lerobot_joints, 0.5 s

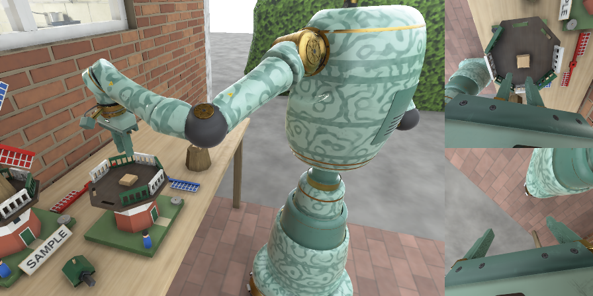R joints -37 -5 21 135 152 116 123, 132 -320 808, -1 0 -100, 0 100 0, 110. L joints -13 69 34 88 119 -128 -44, 317 621 1030, 4 -6 -100, 97 23 3, 28. Torso joints 396. Base. Camera -328 821 1402, 64 -57 -51, -67 -75 -1
{"right_j1.pos": -37.1, "right_j2.pos": -4.6, "right_j3.pos": 20.7, "right_j4.pos": 134.7, "right_j5.pos": 151.8, "right_j6.pos": 115.8, "right_j7.pos": 123.4, "right_grip.pos": 100, "left_j1.pos": -13.5, "left_j2.pos": 69.4, "left_j3.pos": 34.4, "left_j4.pos": 87.9, "left_j5.pos": 118.9, "left_j6.pos": -127.9, "left_j7.pos": -44.1, "left_grip.pos": 25, "t1.pos": 395.9, "forward.pos": 0.0, "left.pos": 0.0, "turn_left.pos": 0.0}

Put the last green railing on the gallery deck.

{"right_j1.pos": -37.0, "right_j2.pos": -4.5, "right_j3.pos": 20.6, "right_j4.pos": 134.6, "right_j5.pos": 151.7, "right_j6.pos": 116.0, "right_j7.pos": 123.4, "right_grip.pos": 100, "left_j1.pos": -13.4, "left_j2.pos": 69.6, "left_j3.pos": 34.1, "left_j4.pos": 88.0, "left_j5.pos": 119.0, "left_j6.pos": -127.8, "left_j7.pos": -44.0, "left_grip.pos": 25, "t1.pos": 395.9, "forward.pos": 41.6, "left.pos": 5.7, "turn_left.pos": -6.6}
